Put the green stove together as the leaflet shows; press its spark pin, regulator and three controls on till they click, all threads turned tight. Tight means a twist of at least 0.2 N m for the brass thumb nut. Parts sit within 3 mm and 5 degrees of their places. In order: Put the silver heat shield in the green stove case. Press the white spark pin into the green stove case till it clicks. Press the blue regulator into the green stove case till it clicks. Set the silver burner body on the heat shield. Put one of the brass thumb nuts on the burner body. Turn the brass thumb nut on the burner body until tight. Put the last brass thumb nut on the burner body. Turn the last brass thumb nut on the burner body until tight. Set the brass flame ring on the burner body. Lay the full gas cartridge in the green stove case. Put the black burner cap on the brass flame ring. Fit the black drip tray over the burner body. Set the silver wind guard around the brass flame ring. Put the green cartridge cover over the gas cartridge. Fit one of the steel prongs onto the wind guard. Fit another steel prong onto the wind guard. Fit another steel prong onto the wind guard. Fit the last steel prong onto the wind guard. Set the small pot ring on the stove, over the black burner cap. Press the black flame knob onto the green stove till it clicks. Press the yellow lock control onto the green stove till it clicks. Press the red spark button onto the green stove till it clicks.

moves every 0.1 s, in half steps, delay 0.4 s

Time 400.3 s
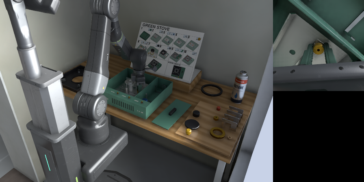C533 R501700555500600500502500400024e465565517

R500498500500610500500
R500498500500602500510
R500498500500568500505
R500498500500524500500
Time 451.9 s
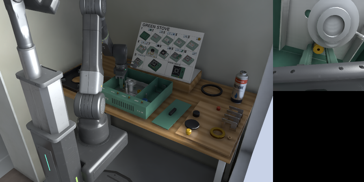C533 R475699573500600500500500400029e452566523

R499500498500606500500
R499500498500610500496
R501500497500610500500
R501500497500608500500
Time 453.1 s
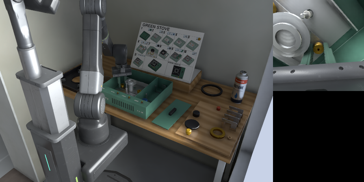C533 R475700573500600500402500481024e452566523

R502500499500390500500
R499498498500390500500
R499498498500390500500
R499498498500398500492
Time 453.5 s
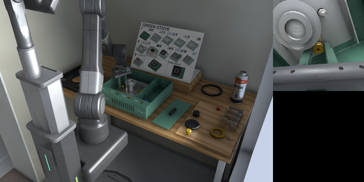C533 R475700573500600500429500430029e452566523

R501500497500432500500
R501500497500470500500
R500500500501490502500
R500498500
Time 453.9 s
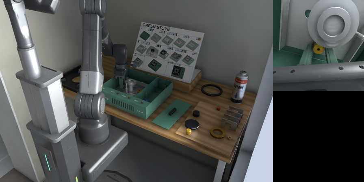C533 R475700573500600500501500400029e452566523

R500498500500500500500
hold
R500498500500500500496
hold
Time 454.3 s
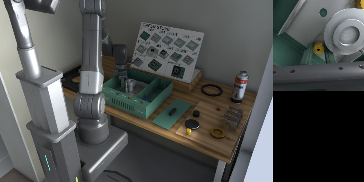C533 R475700573500600500524500403024e452566524

hold
R500498500502546499500
R500498500502590499500
R499498498500608500500
R499498498500608500500
R499498498500610500500
R499498498500610500500
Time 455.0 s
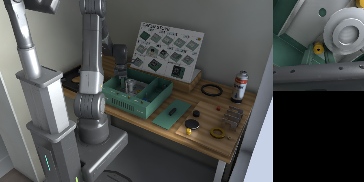C533 R475700573500600500502500400024e452566524

R499498498500610500500
R499498498500602500510
R499498498500568500505
R499498498500524500500
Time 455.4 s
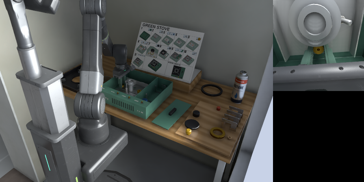C533 R475700573500600500429500429024e452566524

R499498498500466500500
R501498497500418500500
R502500499500394500500
R502500499500390500500
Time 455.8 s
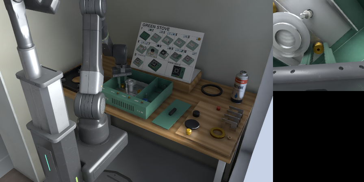C533 R475700573500600500402500481030e452566524

R499498498500390500500
R499498498500390500500
R499498498500392500500
R501500497500398500492
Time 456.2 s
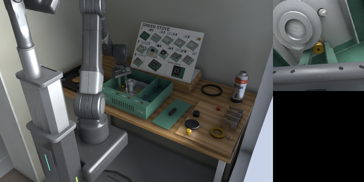C533 R475700573500600500429500430029e452566524

R501500497500432500500
R502500499500476500500
R500498500500534500500
R499498498500582500500
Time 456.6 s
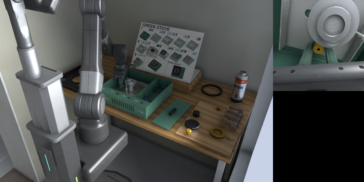C533 R475700573500600500500500400029e452566523

R499498498500606500500
R499498498500610500496
R499498498500610500500
R499498498500610500500
